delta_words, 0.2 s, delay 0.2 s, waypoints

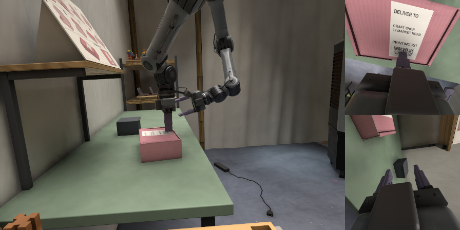R 24 134 981, -95 26 -16, -26 -97 -4, 60. L -26 188 791, 0 100 0, -16 0 99, 0. Base. Camera 268, -1 17 99, 100 6 0

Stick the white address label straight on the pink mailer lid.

R left 1 tipaway 0 L left 1 down 5 tipaway 0 B500500500
